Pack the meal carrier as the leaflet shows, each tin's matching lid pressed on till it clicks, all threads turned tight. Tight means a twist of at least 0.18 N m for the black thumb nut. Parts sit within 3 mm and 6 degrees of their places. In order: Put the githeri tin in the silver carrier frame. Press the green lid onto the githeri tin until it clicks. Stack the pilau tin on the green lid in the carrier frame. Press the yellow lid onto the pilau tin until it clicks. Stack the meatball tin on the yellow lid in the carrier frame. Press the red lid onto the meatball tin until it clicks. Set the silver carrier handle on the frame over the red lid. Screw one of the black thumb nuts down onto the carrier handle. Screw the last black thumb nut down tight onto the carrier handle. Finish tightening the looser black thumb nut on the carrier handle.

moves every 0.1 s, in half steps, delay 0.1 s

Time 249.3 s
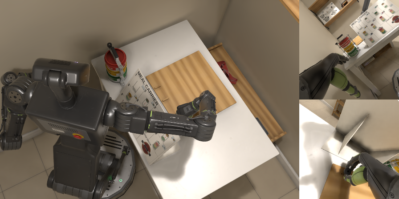C567 R561900386500600500405500469017t515532625i523566625m504563622r490541566l478539559e566803344 L386878427535593513413537467096t515512623i521394624m504394625r487393622l472396602e352860345

R478444538500484500500
R463436569500478500500e504494532
R451440590501476498500e503506558
R448446601501476498500e499512573
R444452600500476500500e495514583
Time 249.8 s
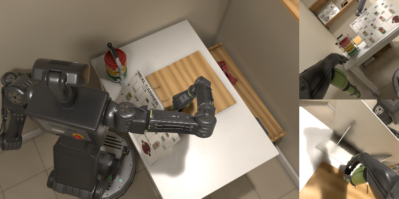C567 R554886399501600501411501455017t515532625i523566625m504563622r490541566l478539559e567802350 L386878427535593513413537467096t515512623i521394624m504394625r487393622l472396602e352860345

R445452601500476500500e490508593
R448454598500476500500
R447452599500476500500
R447452599501478498500
R444452600501478498500
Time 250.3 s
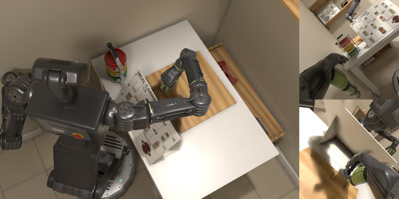C567 R540874426501600501423501436017t515532625i523566625m504563622r490541566l478539559e563805375 L386878427535593513413537467096t515512623i521394624m504394625r487393622l472396602e352860345

R445452598501476498500
R447452599501476498500
R447452599501476498500e425482606
R445452598503476500500e413476605
R443452594503476500500e400476596
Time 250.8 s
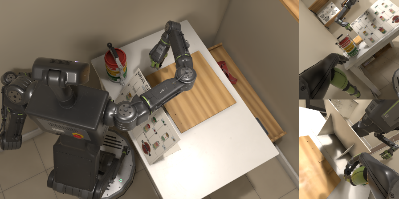C567 R526861453501600501439502421017t515532625i523566625m504563622r490541566l478539559e548803403 L386878427535593513413537467096t515512623i521394624m504394625r487393622l472396602e352860345

R440456585501476498500e386478588
R423460553501472498500e407478562
R405470513501468498500e446478531
R402480469503470500500e496468502 Le499500502
R409492435503474500500e524468487 Le499498502
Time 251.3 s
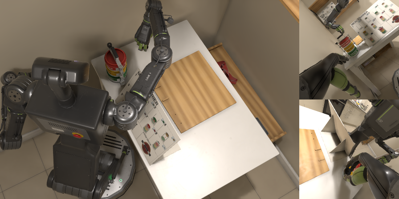C567 R507851471501600502460502408017t515532625i523566625m504563622r490541566l478539559e524796423 L385878428535593513414537466096t515512623i521394624m504394625r487393622l472396602e352860345

R414502417500478500500e526480484
R413502416500478500500 Le500502503
R420504423500480500500
R432502437500482500500
R457514457499490502500
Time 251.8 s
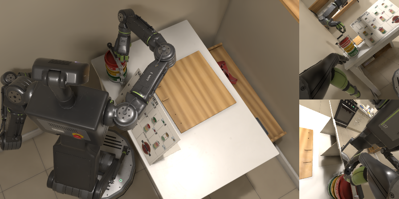C567 R482850453502600504482505402017t515532625i523566625m504563622r490541566l478539559e528790421 L385878427535593513413537467096t515512623i521394624m504394625r487393622l472396602e352860345

R479518478499496502500
R494514491
R498506496499500502500
hold
hold
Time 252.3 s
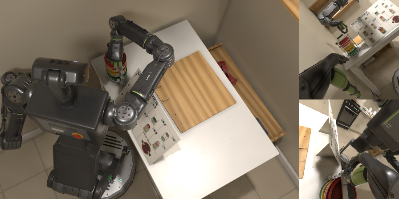C567 R476854447502600504487504401017t515532625i523566625m504563622r490541566l478539559e527792421 L385878428535593513414537466096t515512623i521394624m504394625r487393622l472396602e352860345

hold
R502498497
hold
R505502496
R505504496
R503504495
R502504497
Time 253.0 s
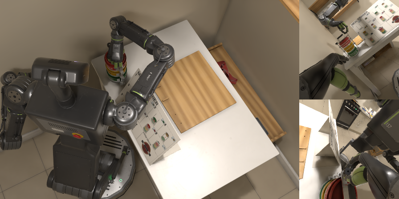C567 R476854447501600503487503401017t515532625i523566625m504563622r490541566l478539559e527793421 L385878427535593513414537466096t515512623i521394624m504394625r487393622l472396602e352860345

R501504498
R501504498
R500504497
hold
hold
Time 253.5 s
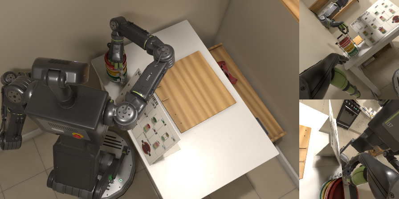C567 R476856447501600503487504401017t515532625i523566625m504563622r490541566l478539559e527794421 L385878427535593513414537466096t515512623i521394624m504394625r487393622l472396602e352860345

R502500497
hold
hold
R500500497
R500504497
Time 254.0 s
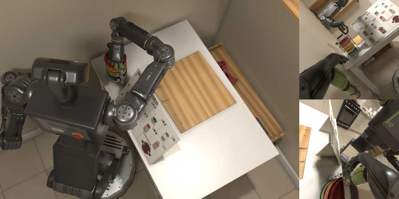C567 R477856447501600503487504401017t515532625i523566625m504563622r490541566l478539559e527794421 L385878427535593513414537466096t515512623i521394624m504394625r487393622l472396602e352860345

hold
R502500497
hold
hold
R500502497
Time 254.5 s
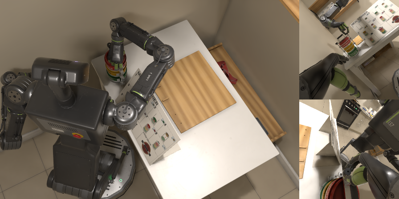C567 R476857447501600503487504401017t515532625i523565625m504563622r490541566l478539559e527794421 L385878427535593513414537466096t515512623i521394624m504394625r487393622l472396602e352860345

R501504498
R502506497
R501506496
hold
hold
